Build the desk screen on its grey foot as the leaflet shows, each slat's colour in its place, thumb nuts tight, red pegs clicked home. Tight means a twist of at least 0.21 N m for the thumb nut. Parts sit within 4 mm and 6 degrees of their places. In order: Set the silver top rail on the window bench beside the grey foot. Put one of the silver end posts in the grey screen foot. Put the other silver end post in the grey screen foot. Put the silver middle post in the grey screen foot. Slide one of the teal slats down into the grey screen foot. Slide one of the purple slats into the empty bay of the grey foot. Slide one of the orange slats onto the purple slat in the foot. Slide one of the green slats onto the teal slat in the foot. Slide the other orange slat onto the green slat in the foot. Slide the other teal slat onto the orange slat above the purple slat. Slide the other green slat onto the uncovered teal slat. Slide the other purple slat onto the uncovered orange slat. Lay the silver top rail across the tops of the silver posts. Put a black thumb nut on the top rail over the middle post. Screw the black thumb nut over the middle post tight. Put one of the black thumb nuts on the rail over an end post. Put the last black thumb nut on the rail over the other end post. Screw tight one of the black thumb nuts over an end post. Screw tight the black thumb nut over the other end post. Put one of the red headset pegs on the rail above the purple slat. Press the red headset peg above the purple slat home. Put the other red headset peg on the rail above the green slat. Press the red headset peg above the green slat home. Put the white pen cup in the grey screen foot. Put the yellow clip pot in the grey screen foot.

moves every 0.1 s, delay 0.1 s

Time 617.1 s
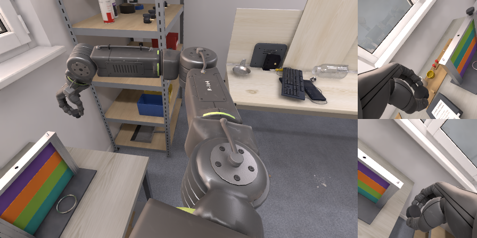C542 R419592361500600499403500524023t513520605i520556605m505556605r491535548l482534544e516552355 L385584192500600500586500449024t513480604i520443605m505444605r491464548l482466544e441554114 E431541

hold
hold
hold
hold
hold
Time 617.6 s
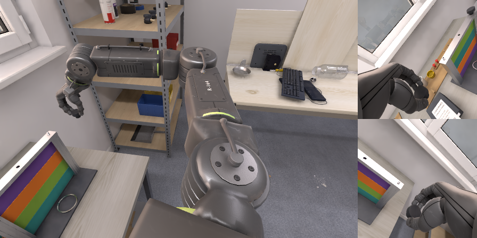C542 R419592361500600500403500524023t513520605i520556605m505556605r491535548l482534544e517552356 L385584192500600500586500449024t513480604i520443605m505444605r491464548l482466544e441554115 E431541

hold
E501500
E515500
E542500
E577500
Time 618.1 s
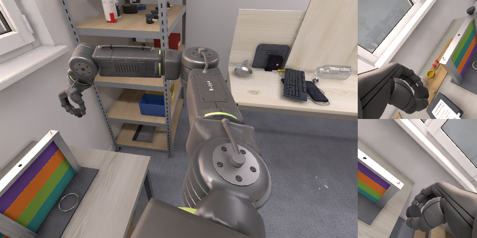C542 R422592363500600500404500526023t513520605i520556605m505556605r491535548l482534544e520552355 L384584195500600500585500447024t513480604i520443605m505444605r491464548l482466544e438554116 E432541

E610500
E635500
E650500
E654500
E644500
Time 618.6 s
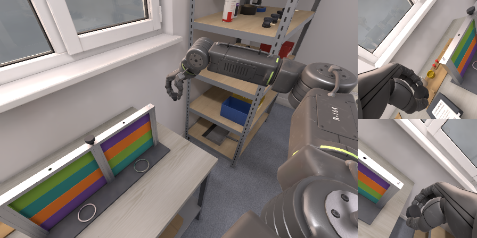C542 R514592385500600500436500577023t513520605i520556605m505556605r491535548l482534544e589552323 L387584269500600500540500408024t513480604i520443605m505444605r491464548l482466544e386554174 E467541

E623500
Lt499493499 E591500
E555500
Rt501509497m500497499
hold
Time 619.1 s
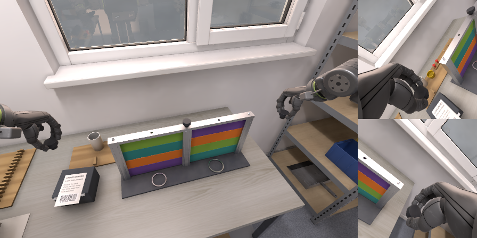C542 R593592358500600500484500599023t513520605i520556605m505556605r491535548l482534544e626552266 L425584323500600500487500401024t512480605i520444605m505444605r491464548l482466544e375554242 E498541

hold
hold
hold
hold
R497499502500495500500 L506501503500495500500
R493500506500489500500 L513504509500490500500t501492498
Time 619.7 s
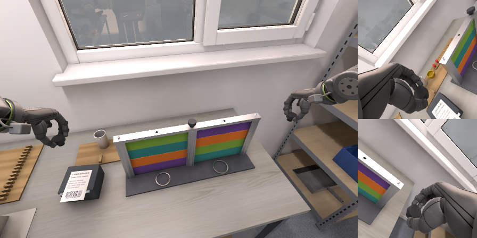C542 R596592356500600500486500599023t513521604i520556605m505557605r491535548l482534544e627552263 L426584325500600500485500401024t512480605i520444605m505444605r491464548l482466544e375554244 E499541

R487501511500481500500 L524507517500482500500
R483501515500475501500 L531510523500476500500e517496554
R481501518501471501500 L538511527500472500500e525480563
R479501519501469501500 L541512529500470500500e533461565
R478501519501468501500 L541511530501469501500e544443564
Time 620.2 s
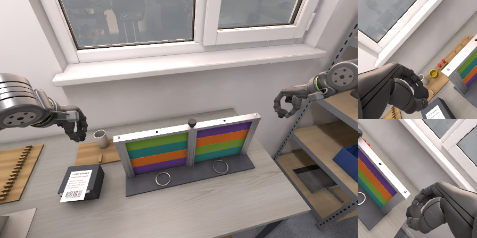C542 R590592362499600499457500590023t513521604i520556605m505557605r491535548l482534544e624552269 L438588333501600499514499401023t512479604i520443605m505443605r491464548l482466544e380552260 E499541

R478501518501467501500 L539511529501468501500e555439561
R478501518501467501500 L535513527502470501500e559447553
R479502519501467500500 L530515523501473501500e558463545
R479504518501469500500 L520517515501482500500e544477530
R480507516501473500500 L510517507e528487517
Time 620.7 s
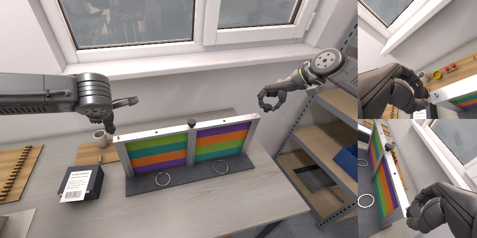C542 R581593370498600499420499560023t513521604i520556605m505557605r491535548l482534544e614554283 L453594345500600499554500416023t512479604i520443605m505443605r491464548l482466544e400531284 E499541

R485511509501481500500 L502513501e513493507
R491514503 Lt502493499m499504499
R497511499
R500506499
hold
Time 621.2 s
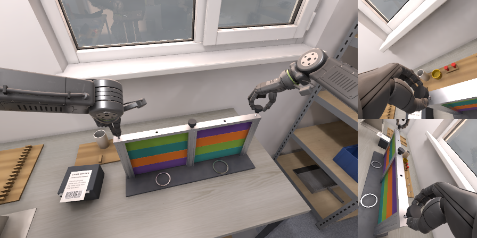C542 R577598374498600500409499542023t513521604i520556605m505557605r491535548l482534544e605557292 L455598346500600500558500418023t514480605i520443605m504444605r491464548l482466544e408527288 E499541

hold
R499499499500500500500
R499499498
Lt499493498m501503499
hold
hold
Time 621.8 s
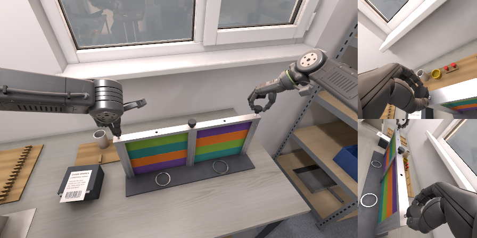C542 R577598374498600500409498542023t513521604i520556605m505557605r491535548l482534544e605557292 L455598346500600500558500418023t514480605i520443605m504444605r491464548l482466544e408527288 E499541

L499499498
hold
hold
hold
R498501498500500499500 L500501499
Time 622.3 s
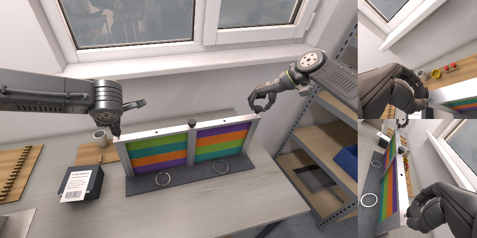C542 R577598374498600500409498542023t513521604i520556605m505557605r491535548l482534544e605557292 L455598346500600500558500418024t513480604i520443605m505444605r491464548l482466544e407527288 E499541

R498503498 L500503499e506497503
R498505498500500498500 L500505499e508495503
R499505499 L500505499e508493502
R499505499 L500505498
R499504499 L500505498
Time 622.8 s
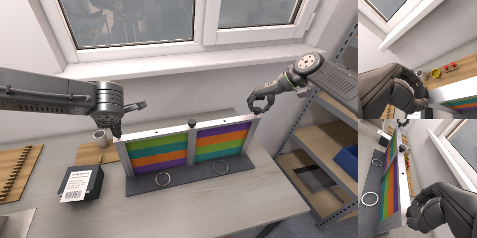C542 R576600374500600500409500542023t513521604i520556605m505557605r491535548l482534544e605557292 L455600346500600500558500418024t513480604i520443605m505444605r491464548l482466544e409526288 E499541

R499503498
hold
L499500499
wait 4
R498499498
hold
hold
hold
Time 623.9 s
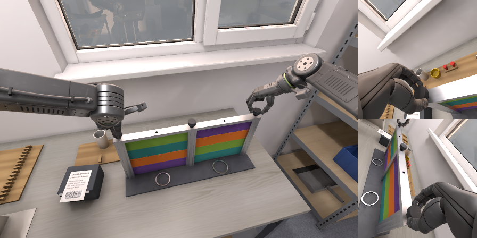C542 R576601374500600500409500542023t513520604i520556605m505556605r491535548l482534544e604558292 L455601346500600500558500418024t513480604i520443605m505444605r491464548l482466544e409526289 E499541

R498499498500511500500t502513497i499494498m500493498 L499499499500511500500t502488498i499505499m499507498
R499499498500524500500t503519496i499491498m500491497 L499499499500524500500t502482496i499508498m499509497
R499499498500542500500t503520495r500501499l500501499 L500500498500542500500r500500499l500499499e467518481
R499499498501555500500 L500500498500555500500t501481495i499508498e456530474
R499499497501564500500t503518495 L499500498500564500500t501483495e455536470
R498499497501567500500t503516496i499492498m499492497 L498500498500567499500t501485496
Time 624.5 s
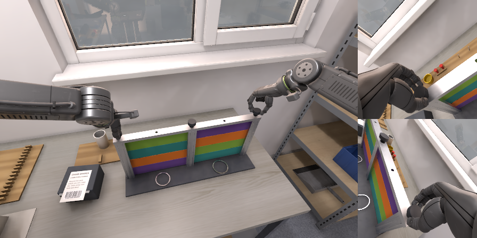C542 R576601374501600499432501573022t512521604i520556605m505556605r491536548l482535543e611556286 L455601346499600499522499402022t514479605i520444605m504444605r491464548l482465543e400530283 E499541

R498499498501566501500t504514497i499493498e498483501 L498500499501566499500t500486496i499507498m501508497
R499499498501565501500t505511497m500493497 L499500499501564499500t499488497m501507498e486519489
R499499498501564500500t505510498i499494498m500493498 L499500499501563499500e492528499
R498500498501565499500t504509498e470486527 L499500499500564499500i499507498r500499499
R498500499501566499500t503511497i498491497m500490497e458476533 L499500499500565499500i499506498
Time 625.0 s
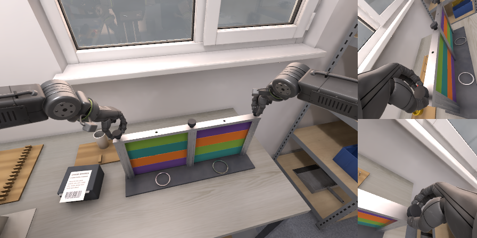C542 R576601373499600499519501598022t513522604i520557606m505558605r491536547l482535543e611549286 L455601345498600499434498425022t514479605i520444605m505444605r491464547l482465543e389540275 E499541

R498500498500567499500t503514496i498489497m500489496e446465535 L499500499499567498500
R499499498500553499500t503515496i498488497m500488496e452471528 L500500499500553498500
R499498498500532498500t502516495 L500499499499532498500t497487496i499508498m500508497
Lt497486496
L500499498499504500500t496485496i499509498m500509497
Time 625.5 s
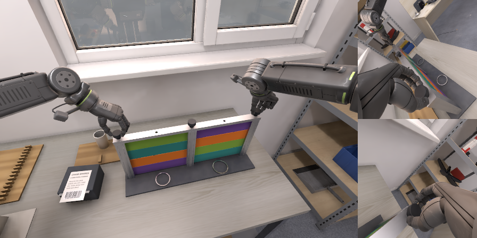C542 R576601373499600500584501553022t514523604i520557605m505557605r491536547l482535543e596539297 L455601346500600501400500496022t515478605i520443605m505444606r491464547l482465543e394549283 E499541

Lt497484496i498510498
hold
Lt498486496i499508498m500508497
R498499498500498500500t501510497i499492498m500493497 L500500499500497500500t498491498i499505499m500506498
R499499498500490500500t500502500i500498500m500498500e503495497 L500500499500490500500t500498500i500501500m500501500
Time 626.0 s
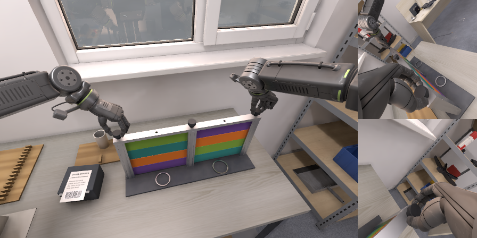C542 R576601373500600500586500551022t514523604i520557606m505557606r491536547l482535543e594539297 L455601346500600500400500499022t514478605i521444605m505444606r491464547l482465543e395549284 E499541

R499499498500479500500t500499500i500501500m500501500 L499500499500478500500t500501500i500499500m500499500
R499499499500463500500t500499500i500501500m500501500 L499500499499461500500t500501500i500498500m500498500
R499499499500450501500t499498500i500502500m500502500 L499500499499447500500t500502500i500498500m500498500
R499499499500442501500t499497500i500502500m500502500e535505474 L500499498500439500500t500503500i499498500m500498500
R500499498500440501500t500497500i500503500m500503500 L501499497501437499500t500504500i499497500m500497500
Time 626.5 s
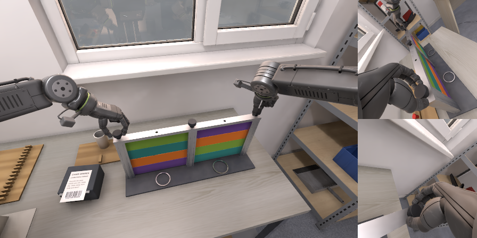C542 R576601373500600499556501583027t514521604i521560606m505560606r491536547l482535543e601538292 L454601346498600499411498454027t514481605i521440606m505441606r491464547l482465543e391547279 E499541

R501499498501439500500 L502498497501436499500i499497499e499486495
R501499499501438501500m500502499 L502499499501435499500
R502499500501438501500t500499500m500500499 L501498501501434499500i500500499r500502502l500501502
R502498501501438501500 L501498502502433500500i500501500m500499499r500502503l500502502e524490527
R502498501501438501500t499499500m500499500r500498502l500499503 L501498501502433500500t499500499r500501503l501502503e534482533
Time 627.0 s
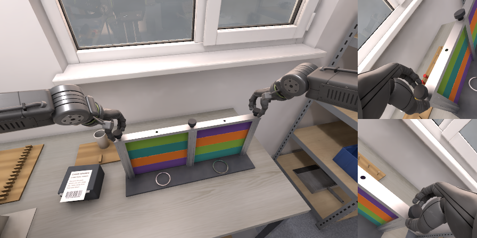C542 R576601373501600498472502596032t514518604i521562606m505563605r491536547l482535543e612543284 L455601345500600498483498402033t514484605i520437605m505438606r491465548l482465544e391541277 E499541

R501498500501438501500r500499503 L501499500501433501500r500501505l501502503e548467537
R500499499501437502500i499499499r500498506l501498504 L500499499501433501500t499499500l501500504e562454536
R499499499501441502500l500500503 L499499499501438502500m500501500r500501504l500500503e567451530
R498499498501458502500t499500500r500500503l500500501 L498497499501456502500l500500502e552464519
Rr500500502l500500501 Lr500500502
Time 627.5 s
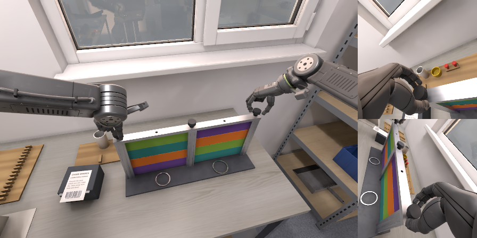C542 R577601374500600499408500540032t513517604i520561605m505562605r491534553l482534548e605553292 L455602346501600500568499427033t513483605i520438605m505438605r492466554l482467549e409528290 E499541

Rr500500502l500500501 Ll500500501
hold
hold
Rl501500501
hold
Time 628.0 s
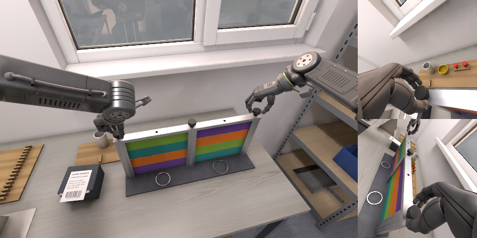C542 R576601373499600500404500529032t513517604i520561605m505562605r491534555l481534549e601554296 L455601346500600500577500436032t513483605i520438605m505439605r492466555l482467550e417523292 E499541

hold
R500500499l500499501 L499500500
hold
hold
hold
hold
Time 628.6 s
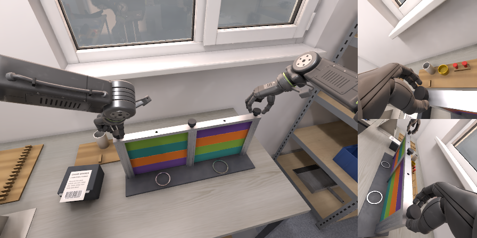C542 R577601374500600500404500529032t513517604i520561605m505562605r491534555l482533550e600554296 L455601346500600500577500436032t513483605i520438605m505439605r492466555l482467550e417523292 E499541

R499499499500502500500t500503500i500498500m500497500 L500500499500502500500t500496500i500503500m500503500e502498500
R499499499500505500500t500505500i500496500m500495500 L500500499500504500500t500494500i500504500m500505500e502495499
R499499498500508500500m500495500 L500499498500508500500i500504500e499495497
R499499498501514500500t500499500i500497500m500496500 L499499498500514500500t500500499i500504500m500504500
R500499498500531499500t500503499i500501500m500499499e524490480 L499500499500531500500t500494498i499501500m500501499
R500499499500550499500t501510498i500497500m500496499r500500499l501500499 L499500499500549499500t500488497i499503499m500505498r500500498l501500498e457516478
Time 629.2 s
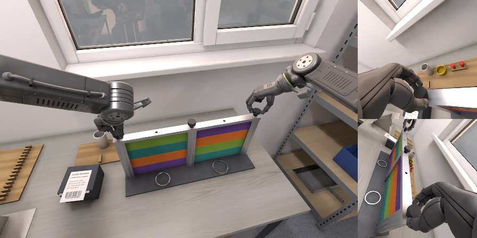C542 R576602374500600500407500537026t512520605i520558605m505558605r491534555l482533550e602554294 L455601346499600500572500430025t513480605i520443605m505442606r492466555l482467550e416522291 E499541

R499499498500562500500t502517496i499494499m500493498r500500497l501500498 L499500498500562499500t501480495i499506498m500507497e441534471
R498498497501565501500t502517495i499491498m500492497 L498499498500566500500t500481495r500500497e438547468
R497498497502565501500i499489497m500491496l501500498 L496499499501566500500i499506499m500509497l501500498
R497499498501564501500t504516495r500500498l501500498e494473500 L497500500501565500500t499484495r500500498e463535473
R497498499501564500500m500491497r500500498e488486508 L497500500500564499500t498483495r500500498l500500498
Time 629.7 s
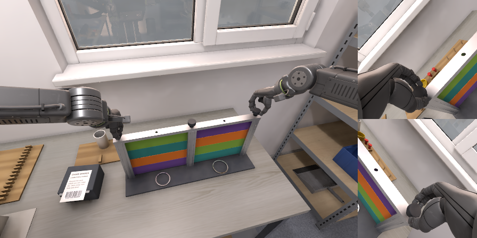C542 R577602374501600498462502593022t510523604i520558605m505557605r492534553l482533548e612543284 L455601346499600499499499400022t515478604i520444605m505443605r492466553l483467548e396533281 E499541

R498498500501563500500r500500498l500500498 L497500500500563499500t497483495r500500498l500500498
R498498500501564499500 L497500501501564499500e494528501
R498498500501567499500t506516496r500500498l500500498 L497500501501566498500t496483495r500500498l500499498
R498498500501561498500e458492530 L498499501501561497500
R497498501501542498500 L499499501500542497500
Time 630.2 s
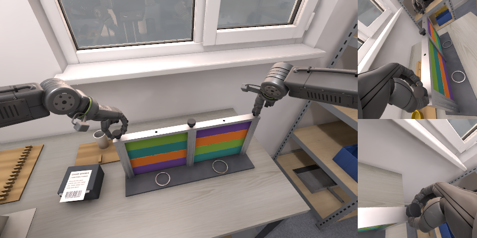C542 R577602374498600499551502586021t511523604i521558605m505556605r492534550l482533545e604539291 L455602346497600499420497440022t516478604i519444605m506443605r492466550l482467545e389544277 E499541

Rt505517495r500501498l500501499 Lt495484495i499507498r500499498l500499499
hold
R499498500
hold
Rt506515496i498492498m500493498r500501499l500501499 Lt495486496i500506499m500507498r500499500
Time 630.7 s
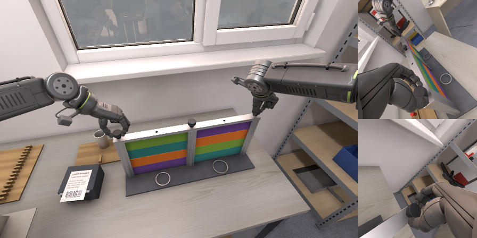C542 R577602374500600500578500562021t511522604i521557605m505556605r492534548l482534544e597537296 L455601346500600500404500473022t515478605i519444605m506443605r492466548l482466543e391548281 E499541

R499498501500493500500t503506499i499497499m500497499 L499499502500493500500t498494498i500502499m500503499
R499498501500484500500t500499500i500501500m500501500r500499500l500500501 L499499502500484500500t500501500i500499500m500499500r500501500
R499498501500467500500t500499500r500499501l500499501 L499500501500467500500t500501500r500501500
R499499500500452500500t500499500i501502500m500502500e529503479 L499500500500451500500t500501500i499498500m500498500
R500499499500441500500t500499500i500502500m500502500 L500500499501440500500t499502500i499498500m500498500
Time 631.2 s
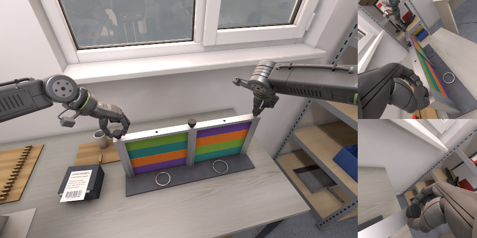C542 R577602374499600500568500574025t510520604i520558605m505557605r492534548l482534544e600538294 L455602346499600500409499459025t516479605i520442605m506442605r492466548l482466543e391547279 E499541

R501498498500437500500t500498500i500503500m500503500 L501498497501437500500t500503500i499498500m500497500
R501498498501435500500t499497499i500501500 L502497498502436499500e510482507
R502499499501435500500t500498500 L502498500502434499500m500499500
R502499501502434501500 L500498501502433499500
R502499501501434501500r500500502l500500501 L500498501502432500500t499501500r500500503l500500501e533487533
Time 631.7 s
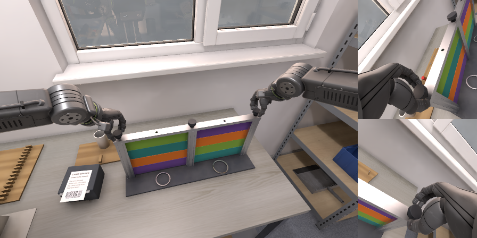C542 R576602374501600498486502599031t510517604i521561605m505561605r492534548l482534544e612542285 L455602346499600499474498403031t516482605i519439605m506439605r492466548l482466543e391539277 E499541

R501498501501432502500t501500500i499501500m500501500r500500503l500500503 L501499500501432500500t498501500i501500500r500501503l500501504e548475538
R500498500501431502500t502500500r500499503 L501499500500431501500r500500506e563459538
R499499499501438502500r500500505l500500501 L500499499500438501500t498500500i501499500l500501502e566456531
R498499498501459502500l500500501 L499497499501458502500l501501502
R497499497501480501500l501499503 Lr500500502l501501502
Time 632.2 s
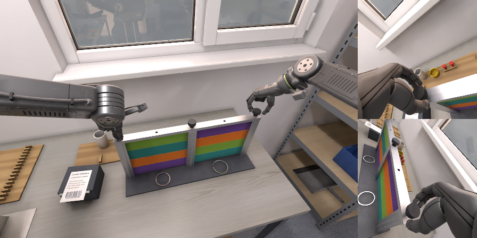C542 R577602374501600499411501546032t512517604i520562605m505562606r492533552l481534547e605553292 L455602346501600499565499424032t514483605i520439605m506439605r492466553l482467547e410528290 E499541

Rl501500501
R498498497r500500501l500500501
Rl500500501 Ll500500501
Rt500502500i500499500m500498500 Lt500498500i500502500m500501500
R500500499500501500500t500505500i500496500m500494500 L500500500499502500500t500495500i500505500m500505500e503497500
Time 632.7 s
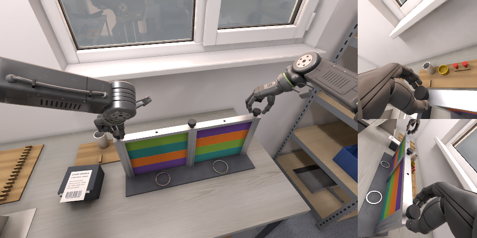C542 R577601374499600500404499529032t512517604i520562605m505562606r492534555l482533549e601555296 L455601346500600501577501437032t513483605i520438605m506439605r492466555l482468549e416524293 E499541

R499500498500504500500 L499500499500504500500t500495500e503494498
R499499498500507500500t500504500i500496500 L499499499500507500500t499495500i500505500m500505500e503490496
R499499498500512500500t500502500i500499500m500499499 L499499498500511500500t500495499i500501500m499500500
R500499498500528499500t501509498i500497499m500496498r500500499l500500499 L499500499500527500500t500489497i499503499m499503498r500500498l500499499
R500499499500547499500t502515496i499494499m500493497r500500497l501500498e530485474 L499500499499546499500t501483495i499506498m499507497l500500498e459515480
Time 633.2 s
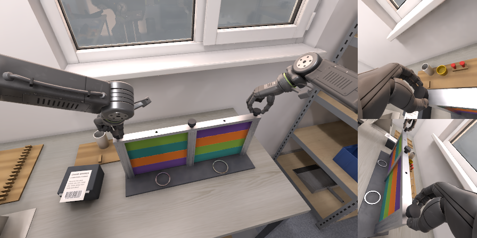C542 R577601374499600500407499536025t512520605i520558605m505557606r492534555l482533550e602554294 L455601346499600500573500431025t513480605i520443605m506442606r492466555l482468549e416522291 E499541

R499498498500560499500t503517495i499492498m500492497 L499500498500560499500t500483495r500500497l501500498e442534473
R498498498501565501500t503516495i499490498m500491497l501501498 L498499498500566499500t500482495i499507498m500509497l501500498e438547469
R497498498501565501500t502516495r500500498l500500498 L497499499501566500500i499508498r500500498l501500498
R498499498501564501500r500500498e498476497 L497500499501565500500r500500498l500500498
R498498499501564501500t504517495r500500498l500500498 L498500499501565500500t499483495r500500498l500500498e476519479
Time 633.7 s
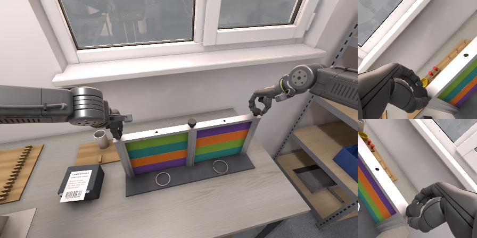C542 R577602374501600499459502591022t511522604i520558605m506556605r492534552l483533547e612545285 L455602346500600498504498400022t514478604i520444605m505443605r492466552l483467547e397533281 E499541

R498498499502564500500 L498500500501564499500
R498498500502564499500m499491497r500500498l500501498 L498500501501563499500t498483495r500500498l500499498e491528498
R498498500501566499500 L498499501501565498500
R498498501500563499500e456492532 L498499501501563498500
R499498501500546499500t506517495i498491498r500501498l500501499 L499499501500546497500t498483495r499499499l500499499
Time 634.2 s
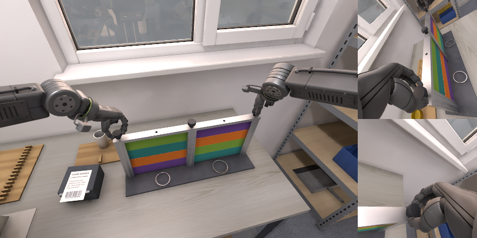C542 R577602374499600500548501588022t511522604i521557605m505556605r492534550l482534544e605539290 L455602346497600499423497436022t514478604i520444605m505443605r492466549l482467544e390542277 E499541

L500499501500525497500
R499498500
R499498500500502499500i499493498m500493498r499501499
Lt496483495r500499499l500499499
hold
